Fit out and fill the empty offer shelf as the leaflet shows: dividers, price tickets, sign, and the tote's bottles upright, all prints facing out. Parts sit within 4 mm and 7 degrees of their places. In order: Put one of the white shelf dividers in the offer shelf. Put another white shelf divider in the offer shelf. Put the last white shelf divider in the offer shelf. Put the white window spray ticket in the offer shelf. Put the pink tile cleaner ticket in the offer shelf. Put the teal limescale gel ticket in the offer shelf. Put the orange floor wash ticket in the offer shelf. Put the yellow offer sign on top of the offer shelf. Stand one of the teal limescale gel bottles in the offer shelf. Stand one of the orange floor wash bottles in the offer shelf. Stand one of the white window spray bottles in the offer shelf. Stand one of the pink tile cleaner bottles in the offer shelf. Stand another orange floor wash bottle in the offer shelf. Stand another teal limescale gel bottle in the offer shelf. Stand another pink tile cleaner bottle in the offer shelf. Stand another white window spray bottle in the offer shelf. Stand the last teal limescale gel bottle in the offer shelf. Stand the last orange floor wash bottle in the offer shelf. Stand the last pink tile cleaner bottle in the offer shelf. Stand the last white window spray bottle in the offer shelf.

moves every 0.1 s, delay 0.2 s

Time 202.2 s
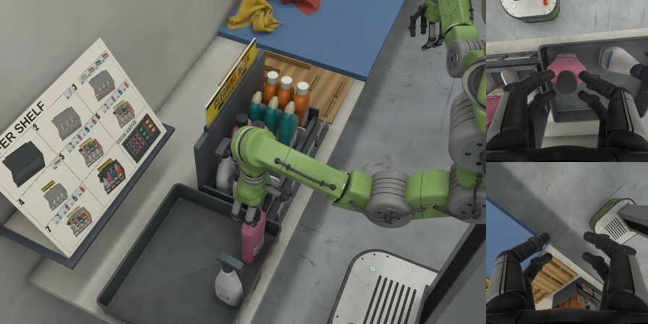C553 R641776581500600500533500406050t519467646i518533647m482533647r482467646e643731506 L505780424501600499448500415036t518525647i518474647m482474647r482527646e576737404

Lt500495500i500506500m500506500r500495500
Lt500499500i500499500m500502500r500495500
Lt500493497i500510496m500510496r500492497
Lt500486494i500520491m500519491r500483492
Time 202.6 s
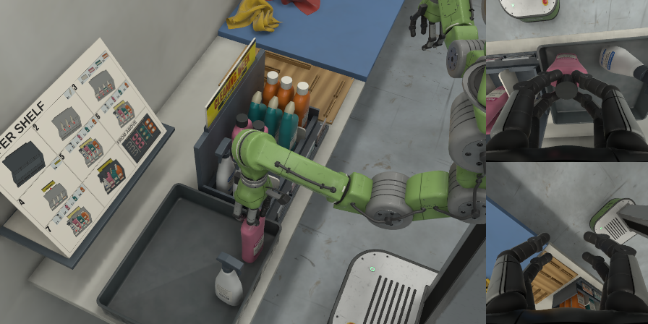C553 R641776581500600500533500406050t518467646i518533647m482533647r482467646e643731506 L505783424500600499448500415013t518514647i518485647m482485647r482514647e577738404

Lt500486494i500521491m500520491r500483492
Li500517492m500517492r500485493
Lm500515493r500486494
Li500516493r500487494
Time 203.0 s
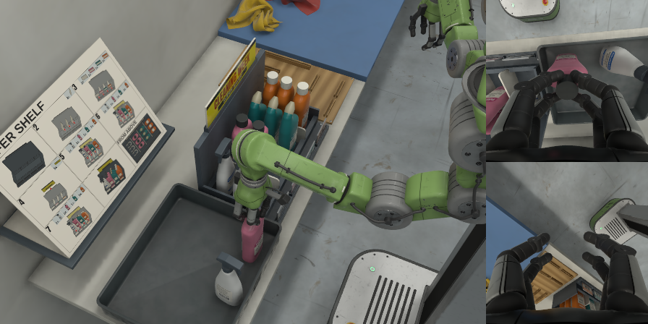C553 R641776581501600500533500406050t519467646i518533647m482533647r482467646e643731506 L505783424500600499448500415008t519511646i518488646m482489646r482511645e577738404

Li500515493
hold
L501498500
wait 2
Lm500514494
hold
L501497499
L501489499
L501479501
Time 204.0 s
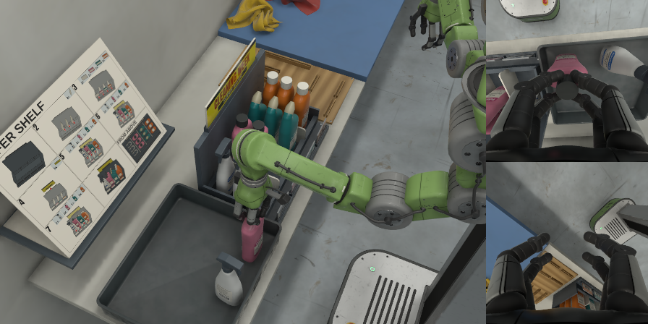C553 R641776581501600500533500406050t519467646i518533647m482533647r482467646e643731506 L505783424500600499448500415008t519511646i518488646m482489646r482511645e577738404

L502465508
L505455517500499500500t499487493i501517492m501516492r501485493
L509452531500498500500t499485493i501519491m501518491r501483492
L513456543500497500500t499484491i501522489m501521489r501481490
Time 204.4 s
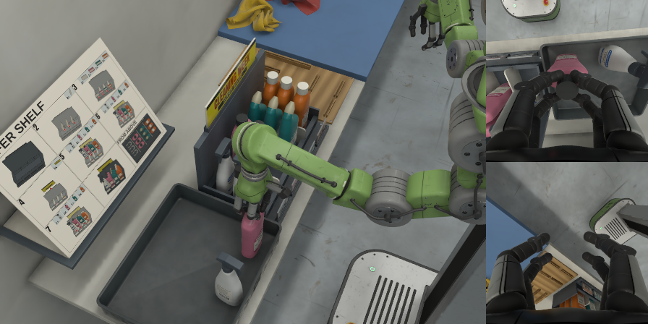C553 R641776581501600500533500406050t519467646i518533647m482533647r482467646e643731506 L505776425500600500448500415007t519511646i518488646m482489646r482511645e576735404

L514462551500497500500t499483491i501524488m501523488r501479489
L515468555501497500500i500524487m500524487r500478488
L516474558501497499500i500524487
L517478559501497499500
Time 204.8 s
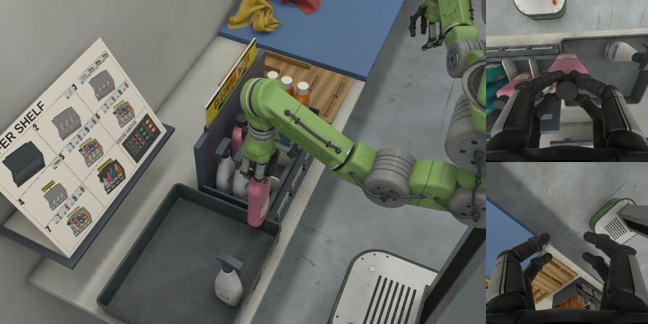C553 R641776581501600500533500406050t518467646i518533647m482533647r482467646e643731506 L509758441499600499451499413005t519510645i518489646m482490645r482511645e574723410

L518485559501497500500e494483527
L520494559501498500500e496488528
L519507553501498500500e499495525
L516517543e501501520
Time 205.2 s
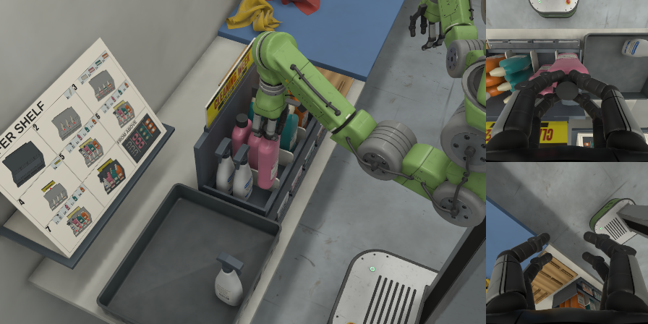C553 R641776581501600500533500406050t518467646i518533647m482533647r482467646e643731506 L516750466500600499455499411005t520510645i518489645m482490645r482511645e572714421

L511521527e501507513
L506518514e501509506
L502511504
hold
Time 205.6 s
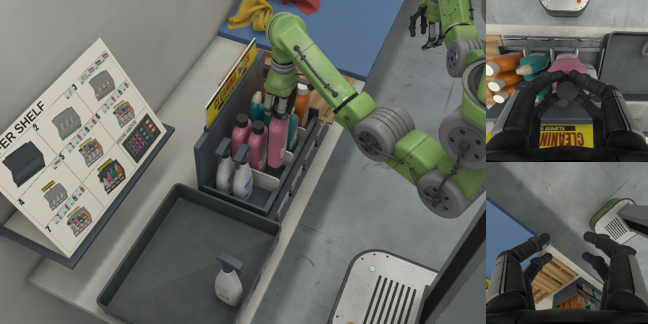C553 R641776582500600500533500406050t518467646i518533647m482533647r482467646e643731506 L523755484500600499456499410005t520509645i518489645m482490645r482511645e572713429

hold
hold
hold
hold
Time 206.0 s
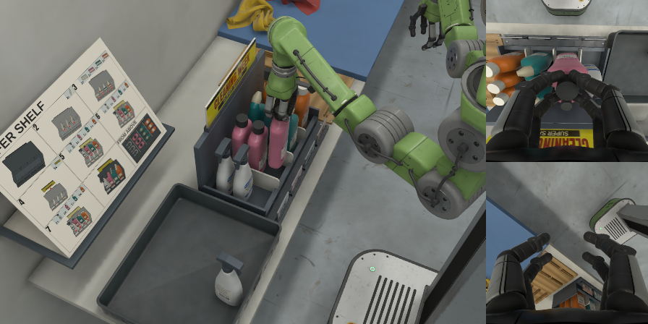C553 R641776581500600500533500406050t518467646i518533647m482533647r482467646e643731506 L523759486500600500456500410004t520509645i518489645m482490645r482511645e572715430

L500499498
hold
hold
L501499498
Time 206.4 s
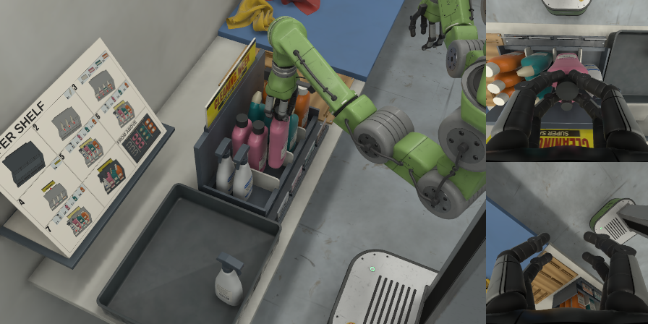C553 R641776582500600500533500406050t519467646i518533647m482533647r482467646e643731506 L523759486500600500456500410004t520509645i518489645m482490645r482511645e572715430

hold
hold
L499504499500501500500
L498511499500502500500
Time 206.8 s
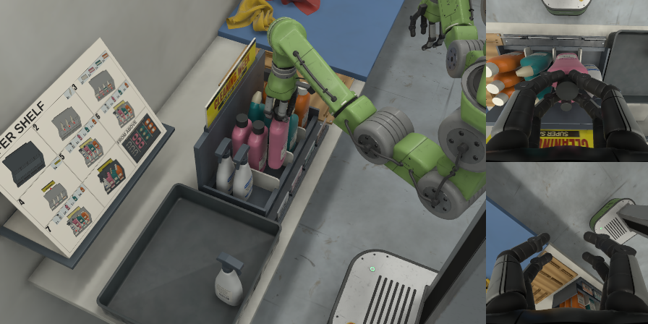C553 R641776581500600500533500406050t518467646i518533647m482533647r482467646e643731506 L523759486500600500456500410004t520509645i518489645m482490645r482511645e572716430

L497520500500503500500
L497526500500503500500
L497530500500503501500
L497529499501503501500
